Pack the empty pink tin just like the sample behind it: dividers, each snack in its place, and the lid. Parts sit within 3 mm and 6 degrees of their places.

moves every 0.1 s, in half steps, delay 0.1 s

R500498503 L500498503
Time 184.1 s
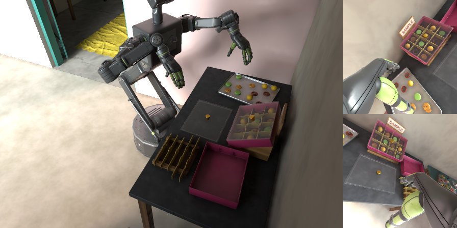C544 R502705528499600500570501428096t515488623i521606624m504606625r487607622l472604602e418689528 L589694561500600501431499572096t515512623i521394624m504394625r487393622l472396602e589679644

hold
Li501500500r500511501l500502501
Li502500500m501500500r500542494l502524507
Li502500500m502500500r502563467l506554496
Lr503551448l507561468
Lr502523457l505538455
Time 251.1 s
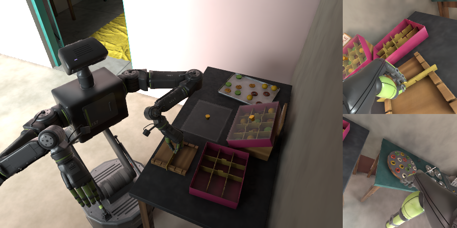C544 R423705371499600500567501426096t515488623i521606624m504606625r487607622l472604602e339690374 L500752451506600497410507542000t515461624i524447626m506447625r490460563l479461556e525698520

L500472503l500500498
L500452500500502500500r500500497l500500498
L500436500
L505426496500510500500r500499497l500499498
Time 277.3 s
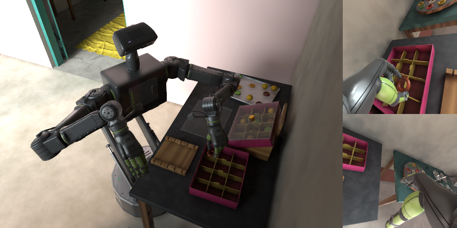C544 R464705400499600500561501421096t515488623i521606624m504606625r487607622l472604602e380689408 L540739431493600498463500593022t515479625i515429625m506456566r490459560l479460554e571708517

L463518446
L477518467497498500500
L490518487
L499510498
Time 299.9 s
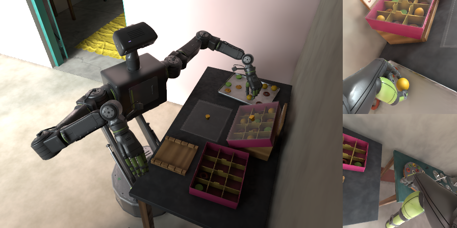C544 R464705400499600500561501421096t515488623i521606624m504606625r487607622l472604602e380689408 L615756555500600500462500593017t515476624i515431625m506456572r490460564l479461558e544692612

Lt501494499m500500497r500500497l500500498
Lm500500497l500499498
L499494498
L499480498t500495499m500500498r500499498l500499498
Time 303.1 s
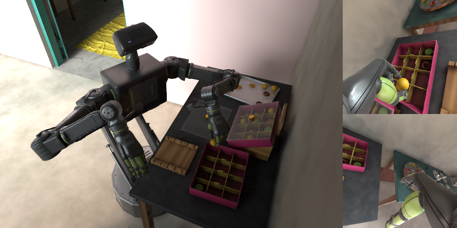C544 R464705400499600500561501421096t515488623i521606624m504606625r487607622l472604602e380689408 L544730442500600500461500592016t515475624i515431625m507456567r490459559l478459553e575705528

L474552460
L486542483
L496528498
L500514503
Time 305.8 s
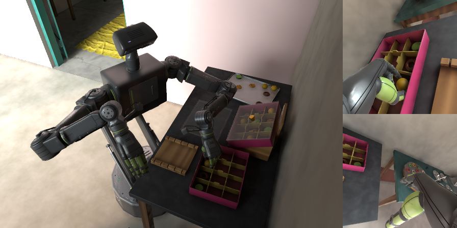C544 R464705400499600501561501421096t515488623i521606624m504606625r487607622l472604602e380689408 L540756435500600500461500592016t515475625i515432625m507456567r490458559l478459553e570719522

Lt500498500i500502500
Lt500501500i500499500
L501494502t500503500i500497500
L500480503t500503500i500497500
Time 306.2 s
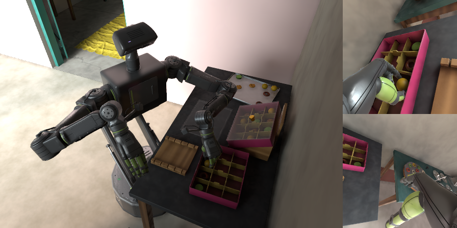C544 R464705400499600501561501421096t515488623i521606624m504606625r487607622l472604602e380689408 L540756435500600500461500592018t515476625i515430625m507456567r490458559l478459553e570719522

L500462503t500501500i500499500m500500501r500500501l500500501e504476492
L501444504t500509500i500491500m500500504r500500502l501501502e505466491
L503434510m500500505l501501504
L512432531500498500500m500500505r500500502l501501504
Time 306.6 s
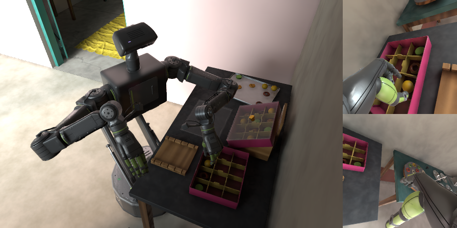C544 R464705400499600501561501421096t515488623i521606624m504606625r487607622l472604602e380689408 L540747435500600499461500592026t514482625i515424626m507457569r490459561l478460555e571714521

L524438557500496500500m500500504r500500502l500501504
L535450577501496502500r500500502l500500502
L539462589501496502500r500500502
L541472595500494500500r500500502
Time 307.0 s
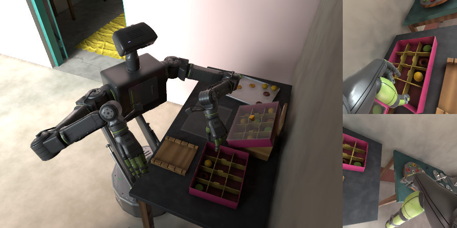C544 R464705400499600501561501421096t515488623i521606624m504606625r487607622l472604602e380689408 L547734451500600499458500591033t514486625i515420625m506457574r490459564l478461559e576707535

L542478596502494499500l500500501
L544482595503496500500r500501501
L544486595501496502500r500501501
L542488596500494500500l501500500
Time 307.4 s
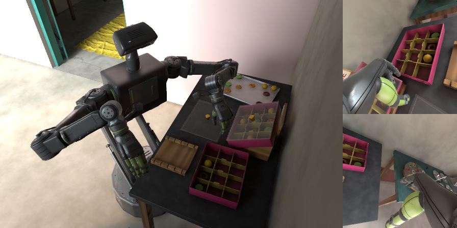C544 R464705400499600501561501421096t515488623i521606624m504606625r487607622l472604602e380689408 L556730472500600500454500589033t514487625i515420625m506457574r490459565l478461560e576704560

L542488596500494500500
L542490596500496500500
L544490598500496500500
L542492596
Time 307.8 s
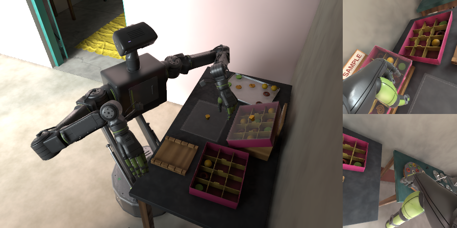C544 R464705400499600501561501421096t515488623i521606624m504606625r487607622l472604602e380689408 L566728494500600500451500587033t514487625i515420625m506457574r490460566l479461560e566696589

L542496596500498500500e417460605
L544502598e410468593
L542508596
L544510595
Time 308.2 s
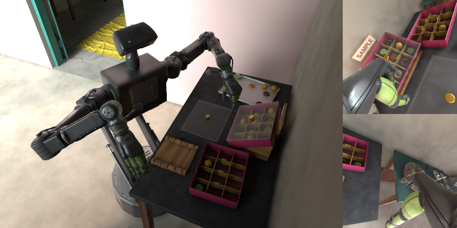C544 R464705400499600500561501421096t515488623i521606624m504606625r487607622l472604602e380689408 L573728513500600500451500587033t514487625i515420625m506457574r490460566l479461560e551690606

L544512595502504499500
L544512595502506499500
L544512595e444506529
L541512595500504500500e451518525
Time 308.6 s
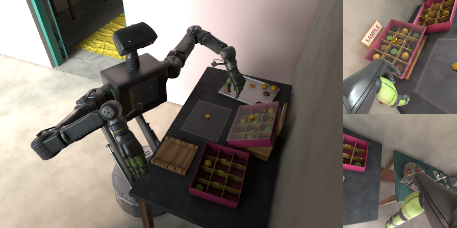C544 R464705400499600500561501421096t515488623i521606624m504606625r487607622l472604602e380689408 L584731537500600500453500588033t514487625i515420625m506457574r490460566l479461560e530687619

L541514595502506499500
L543516594502506499500
L543516594502506499500
L541518592502506499500
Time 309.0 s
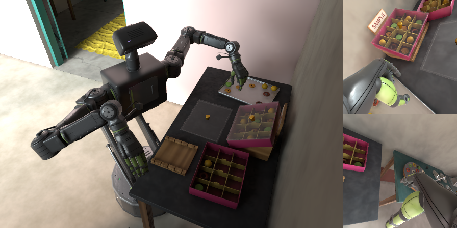C544 R464705400499600500561501421096t515488623i521606624m504606625r487607622l472604602e380689408 L593735558500600499457501590033t514487625i515420625m506457574r490460566l479461560e523690622

L541522592503506500500
L541526592503506500500
L539532586502506499500
L531538569
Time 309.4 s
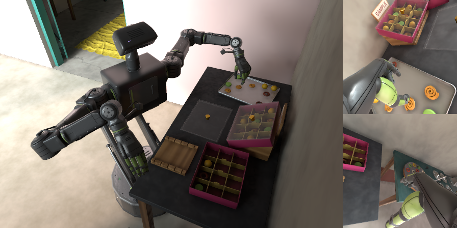C544 R464704400499600500561501421096t515488623i521606624m504606625r487607622l472604602e380689408 L601740576499600499460500592033t514487625i515420625m506457574r490460566l479461560e524693622

L524542550502502499500
L514538527
L503528508
L499512498
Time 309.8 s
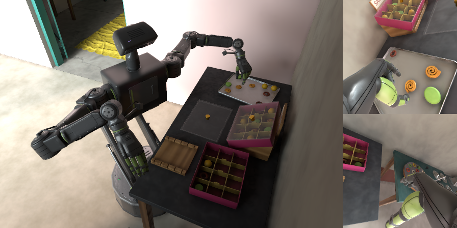C544 R464704400499600500561501421096t515488623i521606624m504606625r487607622l472604602e380689408 L605750586500600499462501592033t514487625i515420625m506457574r490460566l479461560e526697622

L498502497
hold
hold
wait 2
L499496496
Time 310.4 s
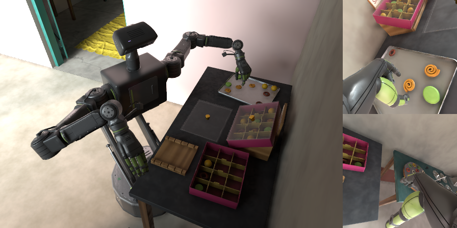C544 R464704400499600500561501421096t515488623i521606624m504606625r487607622l472604602e380689408 L605750586500600500462500592033t514487625i515420625m506457574r490460566l479461560e526697622

L499496493
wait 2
L499498498
hold
L499504498
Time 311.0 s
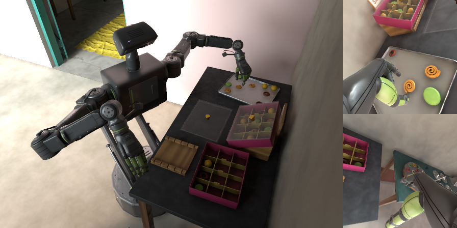C544 R464704400499600500561501421096t515488623i521606624m504606625r487607622l472604602e380689408 L605750585500600500462500592033t514487625i515420625m506457574r490460566l479461560e526697622

L496516498
L495526497
L496530495
L498526497
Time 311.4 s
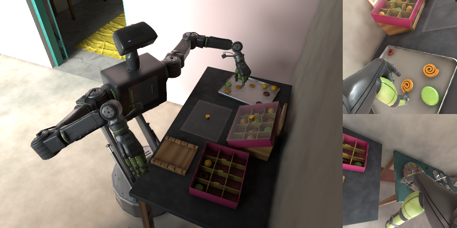C544 R464704400499600500561501421096t515488623i521606624m504606625r487607622l472604602e380689408 L604754585500600500462500592033t514487625i515420625m506457574r490460566l479461560e526698622

L499518498
L499510498
hold
L499500498
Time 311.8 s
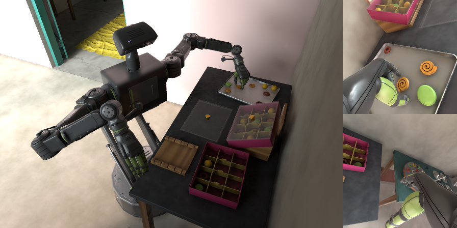C544 R464704400499600500561501421096t515488623i521606624m504606625r487607622l472604602e380689408 L604759585500600500462500592034t514487625i515420625m506457574r490460566l479461560e526700622

Lt501499500
hold
Lt500495500i500505500
hold
Li500505500
Lt500495500i500506500
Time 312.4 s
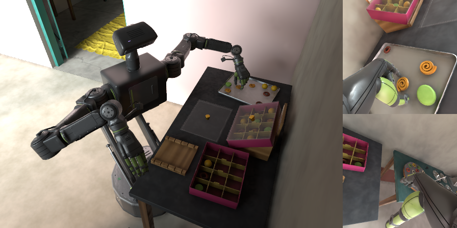C544 R464704400499600500561501421096t515488623i521606624m504606625r487607622l472604602e380689408 L604759585500600500462500592029t514484625i515424626m507457574r490460566l479461560e526700622

Li500506500
Lt500495500i500506500
Lt500494500i500506500
Lt501495499i501504499
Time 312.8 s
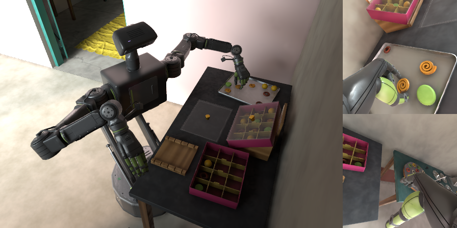C544 R464704400499600500561501421096t515488623i521606624m504606625r487607622l472604602e380689408 L604759585500600500462500592025t514482625i515430626m507457574r490460566l479461560e526700622

L500500497t501493499i501506499m500500497r500500498l500500498
Lr500500497
Lt501491499i501507499m500500497l501500497
Lm500500497r500500497
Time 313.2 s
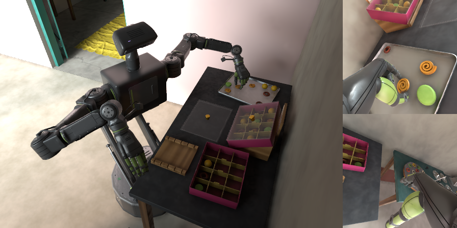C544 R464704400499600500561501421096t515488623i521606624m504606625r487607622l472604602e380689408 L604759585500600500462500592023t515482625i515431626m507456571r490460563l479461557e526700622

Lm500500497r500500497l501500498
Lm500500497l500500498
hold
L500494497m500499498r500499498l500499498
L500480497
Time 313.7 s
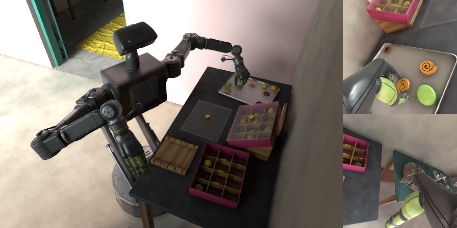C544 R464704400499600500561501421096t515488623i521606624m504606625r487607622l472604602e380689408 L604758585500600500462500592023t515481625i515430626m507456567r490460560l479460555e526699622

L497466492t501494499i500506499
L488464479m500500501r500499501
L480466458m500501501l500500501
L471464434500498500500
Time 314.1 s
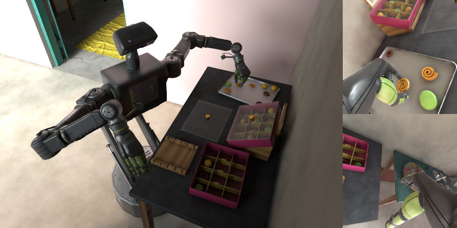C544 R464704400499600500561501421096t515488623i521606624m504606625r487607622l472604602e380689408 L602751581500600500462500592023t515481625i515430626m507456567r490459560l479460554e525697622

L463464420500496500500
L459464412500496500500e490482503
L457466409500496500500e497484500
L457468409498496501500
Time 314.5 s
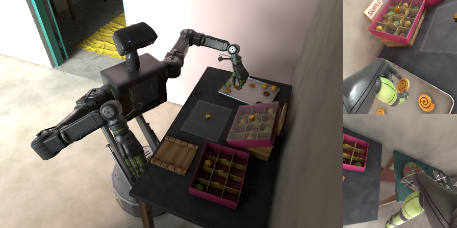C544 R464705400499600500561501421096t515488623i521606624m504606625r487607622l472604602e380689408 L594744562500600501459500591023t515481625i515430626m507456567r490458560l478460555e523693623

L457468406498496501500
L457468406
L459470408500496503500
L459472408
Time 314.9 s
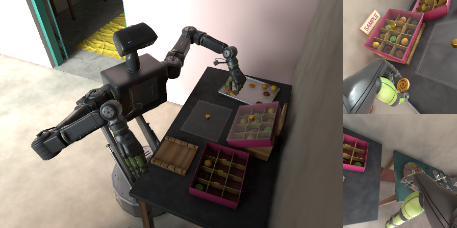C544 R464704400499600500561501421096t515488623i521606624m504606625r487607622l472604602e380689408 L585737542500600501456499590023t515481625i515430626m507456567r490458560l478460555e528687620

L457472406500496500500e552494475
L457470409e559504469
L458470411498498501500
L462476418500498503500
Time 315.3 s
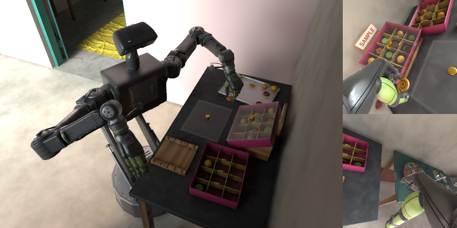C544 R464705400499600500561501421096t515488623i521606624m504606625r487607622l472604602e380689408 L576731522500600501454499589023t515481625i515430626m507456567r490458560l478460555e541687614

L466478427501498502500t499494499m500500501
L468480433502496503500
L468482433502494503500
L464486422504494502500
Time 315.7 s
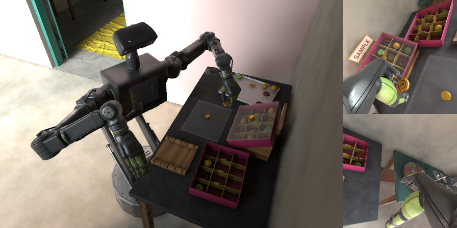C544 R464705400499600500561501421096t515488623i521606624m504606625r487607622l472604602e380689408 L569727506498600502452497588023t514481624i515430626m507456568r490458560l478460555e556691601

L461490411503496500500
L459496405
L458502404
L458506404501502502500e544526371
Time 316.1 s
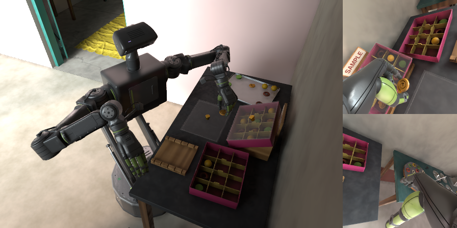C544 R464705400499600500561501421096t515488623i521606624m504606625r487607622l472604602e380689408 L560727485498600504450496586023t514481624i515430626m507456568r490458560l478460555e573701574

L459510405501506502500e528518377
L459516408500508500500
L460524410499510498500
L462532413499510498500
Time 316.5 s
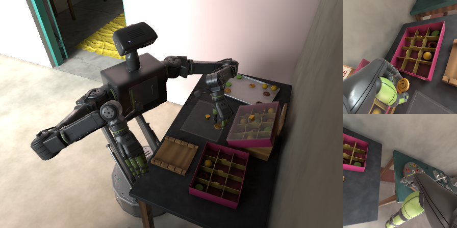C544 R464705400499600500561501421096t515488623i521606624m504606625r487607622l472604602e380688408 L553730467497600505454495589023t514481624i515430626m507456568r490458560l478460555e577704553

L467538422500510500500
L475546438500510500500
L485546461
L492538483497502500500t501493499i501507498
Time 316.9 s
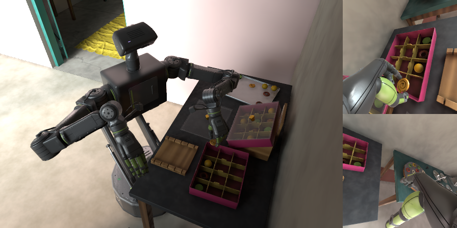C544 R464705399499600501561501421096t515488623i521606624m504606625r487607622l472604602e380689408 L547739451498600506460494592023t514481624i515430626m507456568r490458560l478460555e575710535

L496526498i501506499
Lt502494500
L501500504
hold
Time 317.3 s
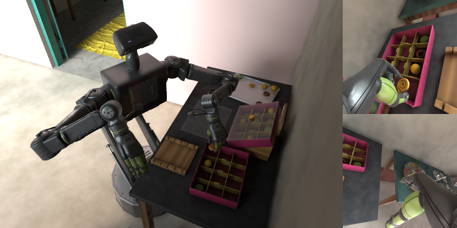C544 R464705400499600500561501421096t515488623i521606624m504606625r487607622l472604602e380689408 L546744449498600505461495592023t515481625i515430626m507456568r490458560l478460555e575713534

hold
Lt499494499
hold
L501498504
L499498506
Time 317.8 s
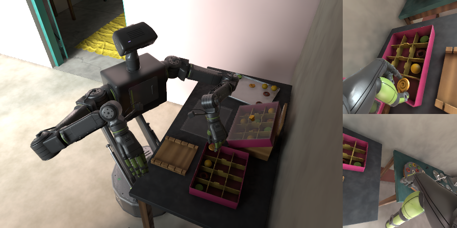C544 R464705400499600501561501421096t515488623i521606624m504606625r487607622l472604602e380689408 L546744449498600505461495592023t514481625i515430626m507456568r490458560l478460555e575713535

hold
hold
L501512502
L501526502
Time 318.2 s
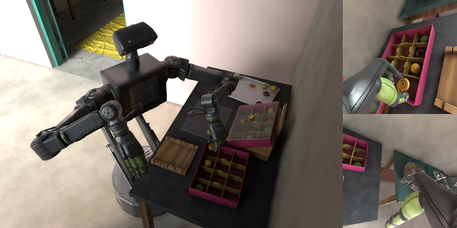C544 R464705400499600501561501421096t515488623i521606624m504606625r487607622l472604602e380689408 L546744450498600504461495592023t514481625i515430626m507456568r490458560l478460555e575713535

L501538502
L500542503
L500534503
L498522501
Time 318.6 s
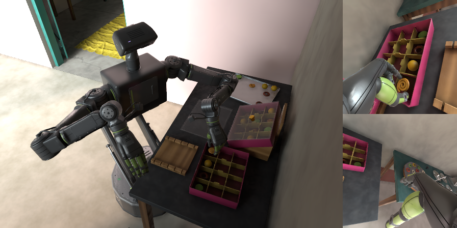C544 R464705400499600501561501421096t515488623i521606624m504606625r487607622l472604602e380689408 L546753450498600505461495592023t514481625i515430626m507456568r490458560l478460555e574718537

L498510501
hold
hold
Lt501495499i500505499
Lt500498500i500502500
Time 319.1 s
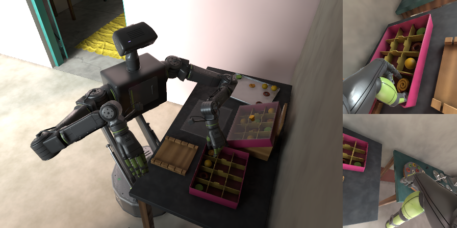C544 R464705400499600501561501421096t515488623i521606624m504606625r487607622l472604602e380689408 L546755450498600505461495592023t514481625i515430626m507456568r490458560l478460555e574718537

Lt500501500i500499500
L501494502t500503500i501497500
L501480502t500503500i500497500e505484496
L500462503t500501500i500499500
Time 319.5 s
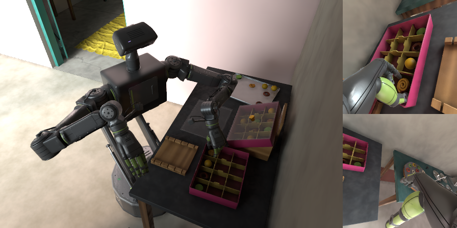C544 R464705400499600501561501421096t515488623i521606624m504606625r487607622l472604602e380689408 L546755450498600505461495592026t514483625i515428626m507456568r490458560l478460555e574717537

L499444506t500503500i500494500m500500502r500500502l500500501
L505432509t501500500i500495500m500500504r500502503l500500502
L519428528500492500500m500500504r500502503
L535432551500484500500m500500503r500501503l500500502
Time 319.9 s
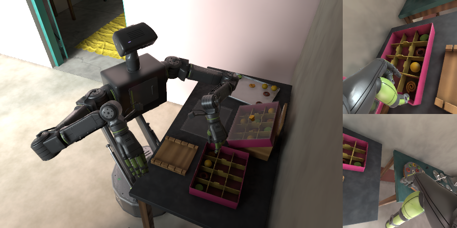C544 R464705400499600501561501421096t515488623i521606624m504606625r487607622l472604602e380689408 L547744451498600504461495592031t514485625i515423626m507456570r490459562l478460556e575712536

L546440568500480500500i500500499m500500502
L555450577500478500500r500500502l500500502
L558458581500476500500
L560464583501476502500r500500501l501501502
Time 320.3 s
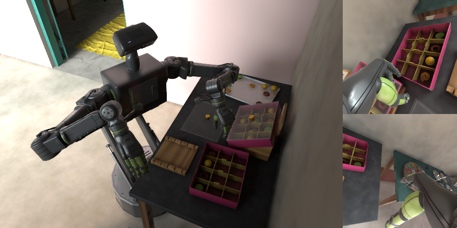C544 R464705400499600501561501421096t515488623i521606624m504606625r487607622l472604602e380689408 L557731464498600504448496585030t515484625i515422625m507457574r490460565l478460558e577706548

L561468584500476500500
L561474584500476500500e481470593
L562480586500476500500e474474597
L562484586499476498500e467478594
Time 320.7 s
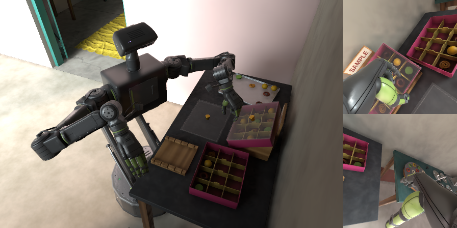C544 R464705400499600501561501421096t515488623i521606624m504606625r487607622l472604602e380689408 L572723485497600503431496572030t515484625i515422625m507457574r490460566l479461560e573699574

L562494586499478498500
L563498588500478497500
L563502588500476497500
L562506586498476497500
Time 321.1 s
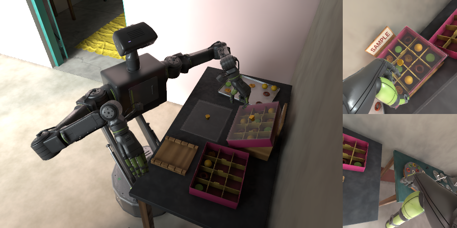C544 R464705400499600500561501421096t515488623i521606624m504606625r487607622l472604602e380689408 L584722502497600502421497561030t515484625i515422625m507457574r490460566l479461560e565695590

L562512583499478498500
L565516584500476497500
L564520582500476497500
L564522582499476498500e462486532
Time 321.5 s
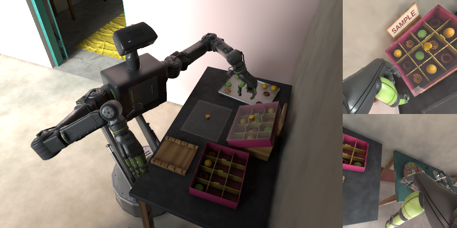C544 R464705400499600500561501421096t515488623i521606624m504606625r487607622l472604602e380689408 L600726523499600501410499543030t515484625i515422625m507457574r490460566l479461560e551689606

L563524580500476500500e470496526
L564524579500478500500
L564524579502478499500
L563524580502476499500
